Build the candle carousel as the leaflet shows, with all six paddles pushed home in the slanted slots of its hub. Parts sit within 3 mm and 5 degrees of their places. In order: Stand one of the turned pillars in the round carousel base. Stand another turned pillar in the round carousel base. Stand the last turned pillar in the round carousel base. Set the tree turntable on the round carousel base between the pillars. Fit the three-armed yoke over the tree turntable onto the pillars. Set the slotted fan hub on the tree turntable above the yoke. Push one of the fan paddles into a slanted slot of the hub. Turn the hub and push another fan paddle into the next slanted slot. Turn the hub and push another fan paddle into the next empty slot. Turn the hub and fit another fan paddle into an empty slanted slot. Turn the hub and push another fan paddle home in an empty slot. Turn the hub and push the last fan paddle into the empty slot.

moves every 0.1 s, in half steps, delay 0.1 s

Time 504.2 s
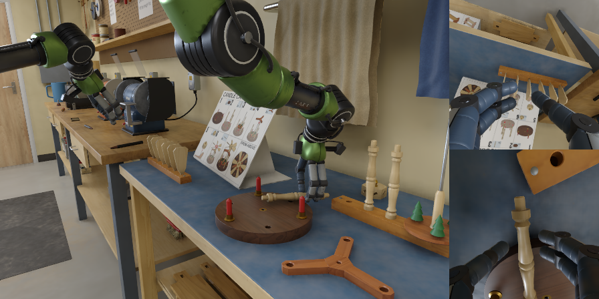C514 R546575447493600499521501402038t500472646i512527646m488527646e495487376 L414529486533587537429497570017t500518646i512483646m488483646e351490388

hold
Rt500505500i500497500m500496500
Ri500496500m500495500
Rt500506500i500496500
Rt500506500i500496500m500495500
Rt500506500i500496500m500495500
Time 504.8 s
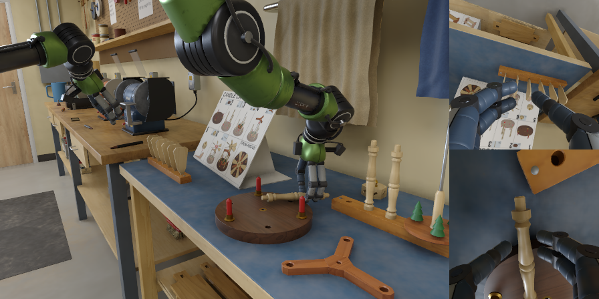C514 R546576448493600499521501402030t500476646i512523646m488523646e495487376 L414529486533587537429497570017t500518646i512483646m488483646e351490388

Rt500506500i500496500m500495500
Rt500506500i500496500m500495500
Rt500506500i500496500m500495500
Rt500506500i500496500m500495500
Rt500500499i500496501m500501500
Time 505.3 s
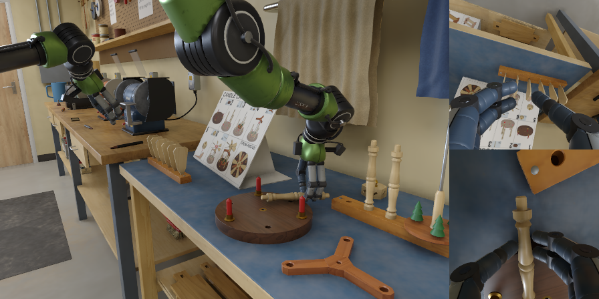C514 R546576448493600499521501402016t500485646i512518646m488517647e495487376 L414529486533587537429497570017t500518646i512483646m488483646e351490388

Rt500502499i500499500m500498499
R500500498t500508496i500496498m500493497
Rt500515494i500492496m500488496
Rt500517492i500489495m500486495
R500496498t500516493
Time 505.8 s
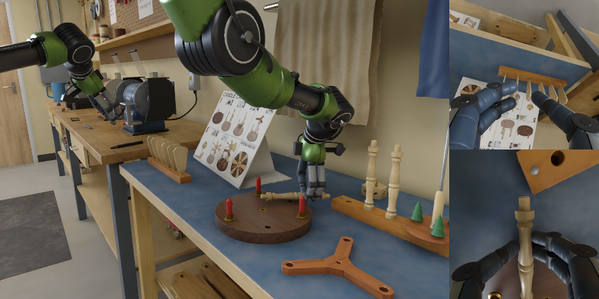C514 R546576447493600499521501402012t500487645i512516646m488516647e495487376 L414529486533587537429497570017t500518646i512483646m488483646e351490388

R498490498i500489496m500486495
R498482498
R498468498
R498456498
R496452499503498497500
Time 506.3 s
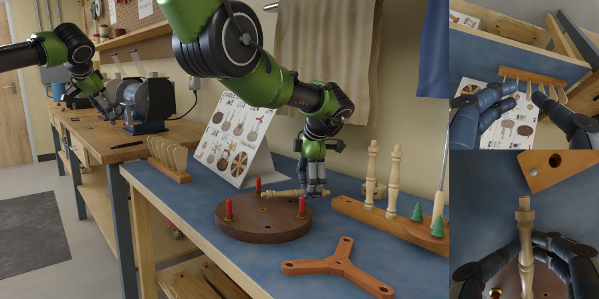C514 R546573447493600499521501402011t500488645i512516646m488516647e494488375 L414529486533587537429497570017t500518646i512483646m488483646e351490388

R491454498508494492500
R483464498515490486500
R477472499520488481500
R471480498525486474500
R467482497528484471500
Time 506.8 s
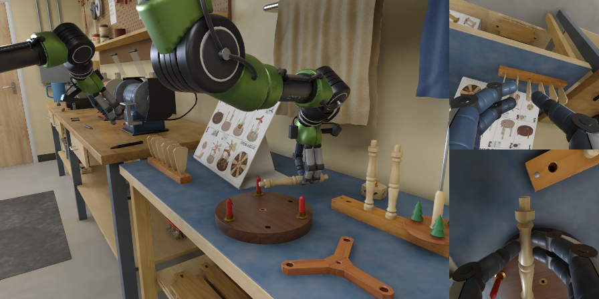C514 R544564448501600507526507404011t500488645i512516646m488516647e486493368 L414529486533587537429497570017t500518646i512483646m488483646e351490388

R464482494528482469500
R464480494528484469500
R461480492528484469500
R461478492530484469500t500514494
R459476493530484469500
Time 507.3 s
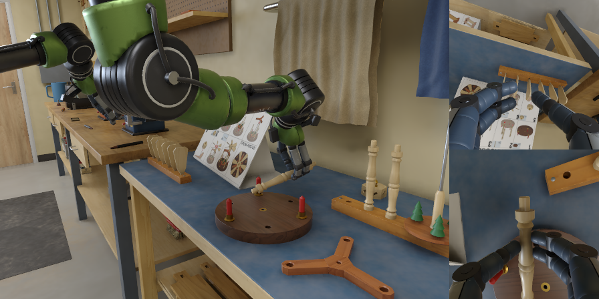C514 R536559447522593530542519411011t500488645i512516646m488516647e471499355 L414529486533587537429497570017t500518646i512483646m488483646e351490388

R457476493529484467500
R455474492527484467500
R455472490527484467500
R455472490527486467500
R453474490527486465500
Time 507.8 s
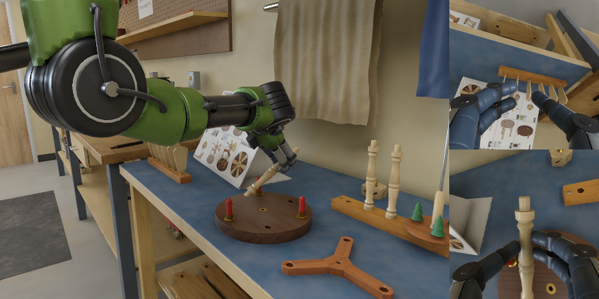C514 R527553446539575553558525423011t500488645i512516646m488516647e457501342 L414529486533587537429497570017t500518646i512483646m488483646e351490388

R451476491527486465500
R451476491524486464500
R451476491524486464500
R449476491524486464500
R449476491526486463500
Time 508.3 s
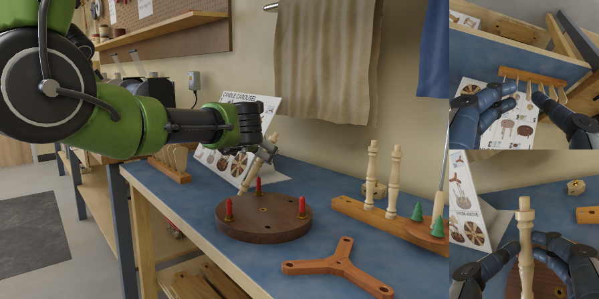C514 R516547445549550571573521435011t500488645i512516646m488516647e448499330 L414529486533587537429497570017t500518646i512483646m488483646e351490388

R447476492526486463500
R448474489524488464500
R447474492524488464500
R449478491523488464500
R454486494521490466500
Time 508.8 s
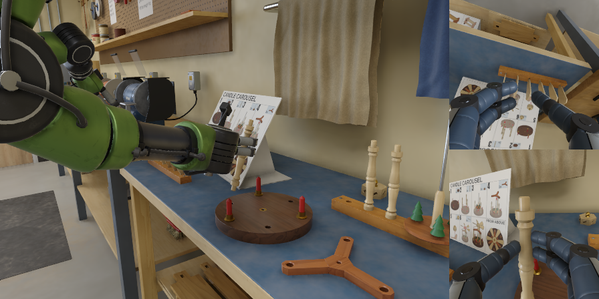C514 R504541443552521583583510446011t500488645i512516646m488516647e444497323 L414529486533587537429497570017t500518646i512483646m488483646e351490388

R464502494517492474500
R474520496512494483500
R485534497508496490500
R494544499
R500538500t500513495i500488495m500485494
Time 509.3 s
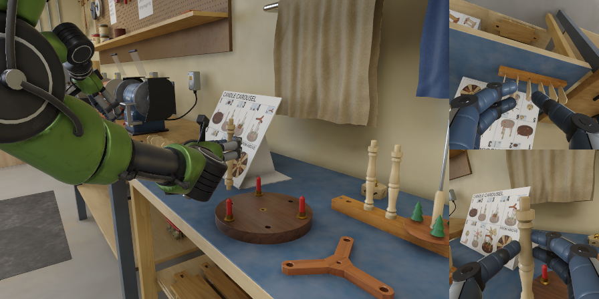C514 R496542442549501587587500451011t500488645i512516646m488516647e446497322 L414529485533587537429497570017t500518646i512483646m488483646e351490388

R500528500
hold
hold
hold
R500500500
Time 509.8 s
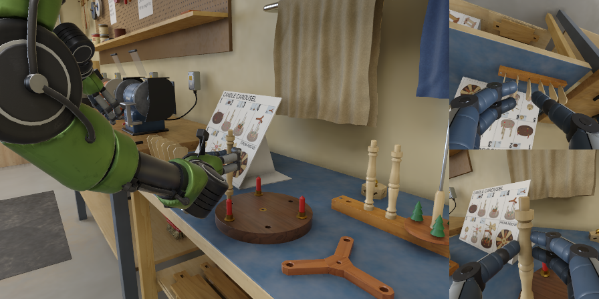C514 R496548442549500587587500451012t500487645i512516646m488516646e447498325 L414529486533587537429497570017t500518646i512483646m488483646e351490388

R500504500497500497500
R498508500494500493500
R498510500494500493500
R498510500494500493500
R498512500
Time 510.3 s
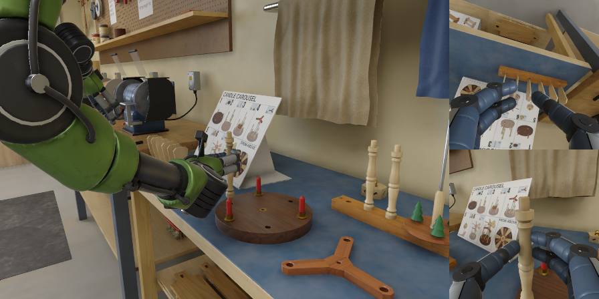C514 R496549443549501587587495451012t500487645i512516646m488516646e448498325 L414529486533587537429497570017t500518646i512483646m488483646e351490388

R498512500
R500512498
R500512498
R500510498
R500510500
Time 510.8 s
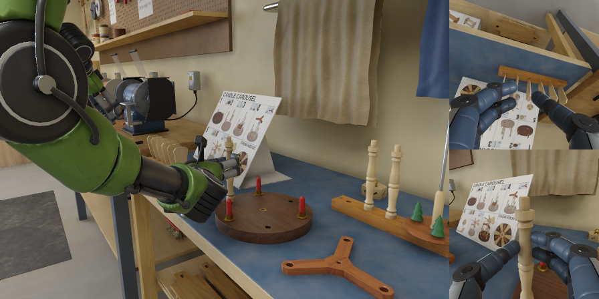C514 R496552443549501587587494452012t500487645i512516646m488516646e448499326 L414529486533587537429497570017t500518646i512483646m488483646e351490388

R500512500
R500510500
R500506500
hold
hold
R500500500
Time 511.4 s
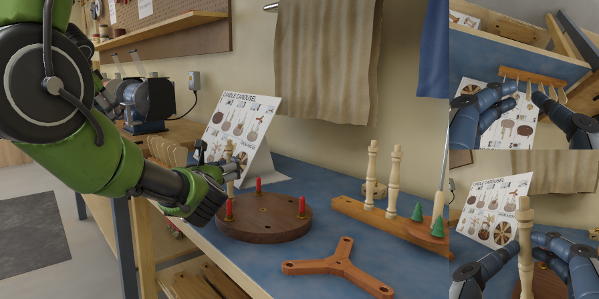C514 R496554443549501587587494452012t500487645i512516646m488516646e449499328 L414529485533587537429497570017t500518646i512483646m488483646e351490388

hold
hold
R500500498
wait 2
Rt500509497i500493498m500491497
Rt500502499i500498499m500498499
Rt500499500i500501500m500501500
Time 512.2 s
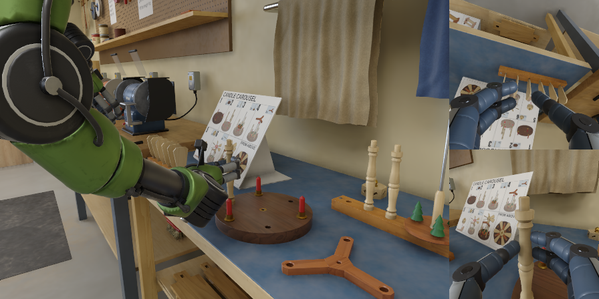C514 R496554443549501587587494452012t500487645i512516646m488516646e449499327 L414529485533587537429497570017t500518646i512483646m488483646e351490388

Rt500498500i500502500m500502500
Rt500497500i500503500m500503500
Rt500493500i500506500m500505500
Rt500488500i500509500m500509500
Rt500491500i500506501m500506500
hold
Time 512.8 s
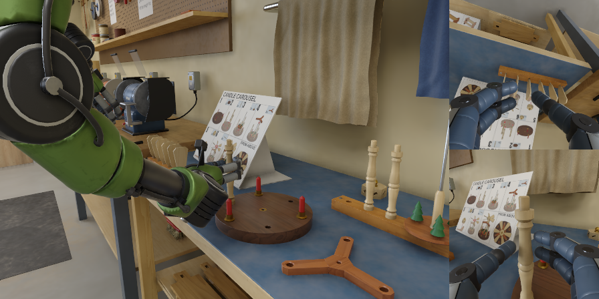C514 R496554443549501587587494452026t500479646i512522646m488522647e449499327 L414529486533587537429497570017t500518646i512483646m488483646e351490388

hold
R497498497
R493498489
R487500478
R479500464
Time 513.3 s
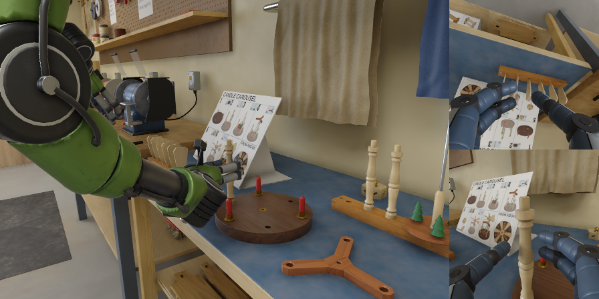C514 R495554442549501587587494452034t500474645i512525647m488525647e449499327 L414529486533587537429497570017t500518646i512483646m488483646e351490388

R479498452498502502500
R494494446496506509500
R515492449494510518500
R540488460492516527500
R559486472489520533500
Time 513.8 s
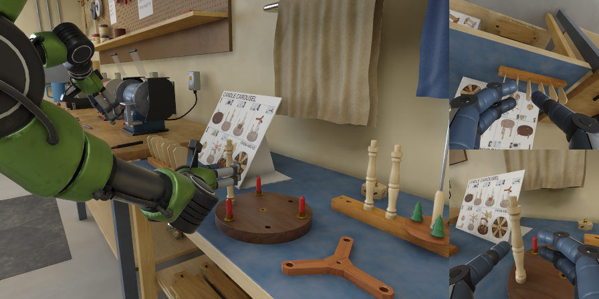C514 R495553431552507585585499448034t500474645i512525647m488525647e442496319 L414529485533587537429497570017t500518646i512483646m488483646e351490388

R572486483488522538500
R578486490486522538500
R581486496486522538500
R584484499486522538500
R584484501488522538500
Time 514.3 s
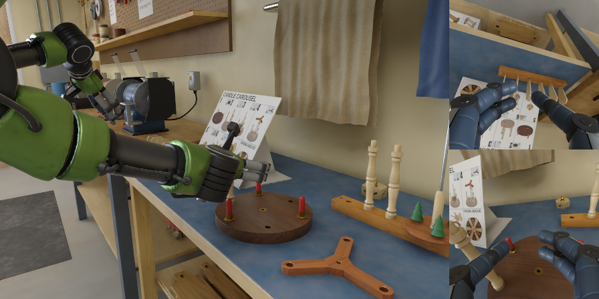C514 R512551428559532574574516434034t500474645i512525647m488525647e437495321 L414529486533587537429497570017t500518646i512483646m488483646e351490388

R587482503488522538500
R585482503486522538500
R585482503486522538500
R582480502486522538500
R580480500486524538500
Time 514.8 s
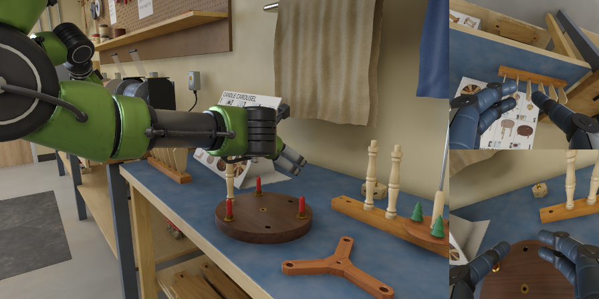C514 R531547428557557559555528421034t500474645i512525647m488525647e442498330 L414529486533587537429497570017t500518646i512483646m488483646e351490388

R578478501484524539500
R576478501484524537500
R575474503484522537500
R573474504484522537500
R570472502482524537500
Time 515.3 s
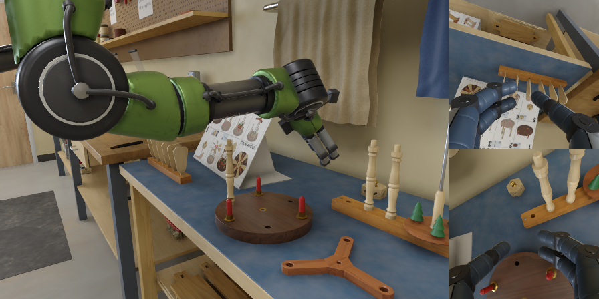C514 R549543428546578542531530410034t500474645i512525647m488525647e455501341 L414529486533587537429497570017t500518646i512483646m488483646e351490388

R566472501481524535500
R563470504481524535500
R561468505481524533500
R559466505481524533500
R556466504481526533500
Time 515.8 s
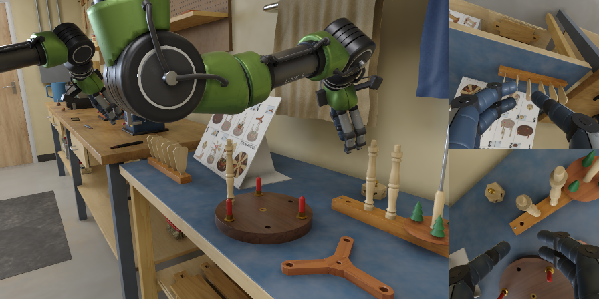C514 R564537429528594522506522403034t500474645i512525647m488525647e475499353 L414529486533587537429497570017t500518646i512483646m488483646e351490388

R554468504481526533500
R550472505480524531500
R545484508482522527500
R535498508485518522500
R522518507489514517500
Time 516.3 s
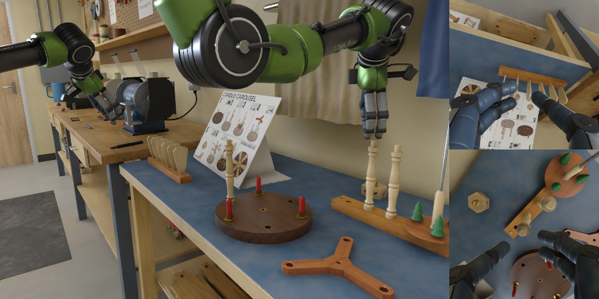C514 R576532430506600504483505402034t500474645i512525647m488525647e495491365 L414529486533587537429497570017t500518646i512483646m488483646e351490388

R513532503494508510500
R506542501
R500544498
R498536498
R498524498
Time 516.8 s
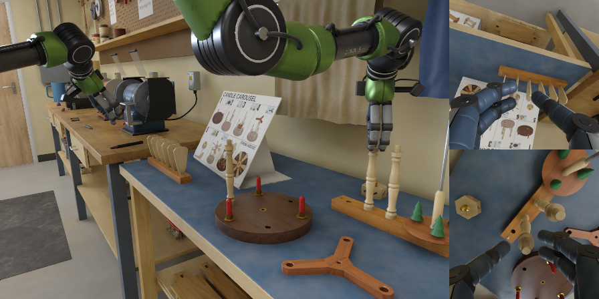C514 R578540431500600500478500402034t500474645i512525647m488525647e501487369 L414529486533587537429497570017t500518646i512483646m488483646e351490388

R498512500
R498504498
hold
hold
Rt500506500i500494500m500494500
Rt500512500i500488500m500488500
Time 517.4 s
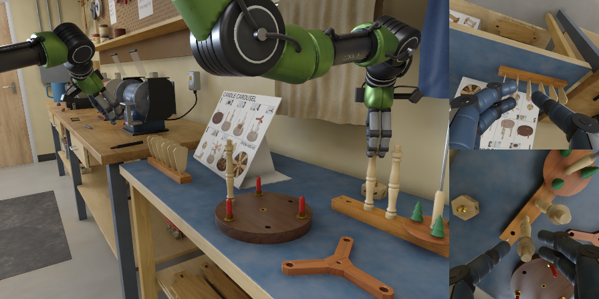C514 R578543431500600500478500402034t500474645i512525647m488525647e501487368 L414529486533587537429497570017t500518646i512483646m488483646e351490388

Rt500512500i500488500m500488500
Rt500503499i500497499m500497499
Rt500508497i500493498m500494498
Rt500513494i500490496m500490496
R498496500
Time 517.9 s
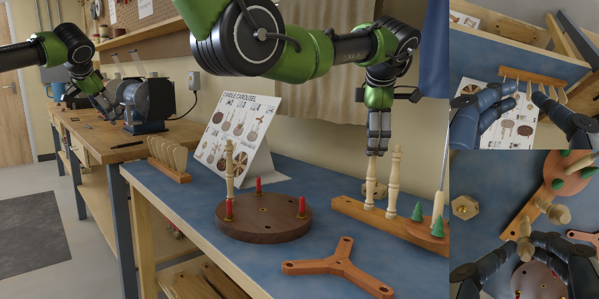C514 R578543431500600500478500402015t500484645i512516646m488516646e500487368 L414529486533587537429497570017t500518646i512483646m488483646e351490388

R498490500t500512495i500490496m500489496
R498478500
R498464498
R495454495t500512495m500489496
R481454490498502500500
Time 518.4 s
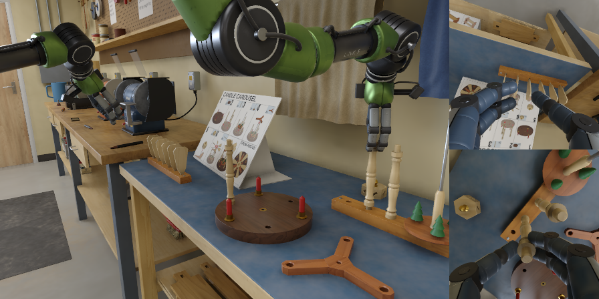C514 R578541431500600500478500402012t500486644i512513646m488515646e501487368 L414529486533587537429497570017t500518646i512483646m488483646e351490388

R463462480496502501500
R433476468496504501500m500488496
R410486457496504501500
R392490449496504501500
R383486447
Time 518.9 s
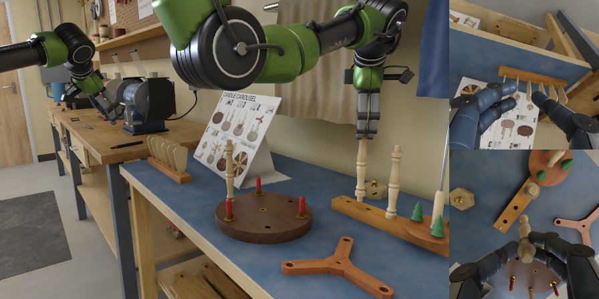C514 R568532426500600498476499403011t500486644i512513646m488515646e492492364 L414529486533587537429497570017t500518646i512483646m488483646e351490388

R379482446496502501500
R378478450
R376478461
R375480473
R377488483
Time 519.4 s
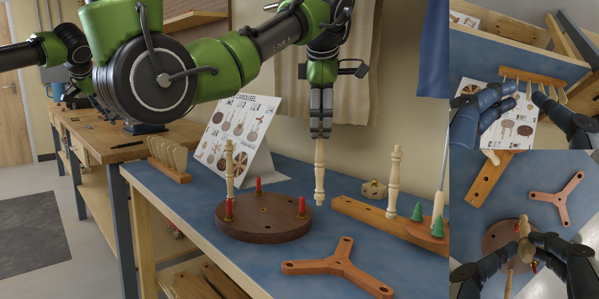C514 R544529415500600497475497403011t500486644i512513646m488515646e470500351 L414529486533587537429497570017t500518646i512483646m488483646e351490388

R389496491500498502500
R415512495
R442526497
R471540498500500502500
R489546498
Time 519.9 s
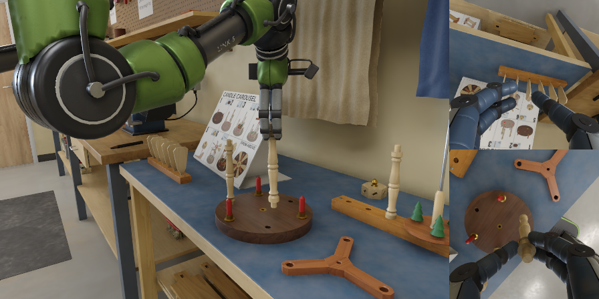C514 R518529412500600497476497403011t500486644i512513646m488515646e456501340 L413529486533587537429497570017t500518646i512483646m488483646e351490388

R498540498500500502500
R500526498
hold
hold
hold
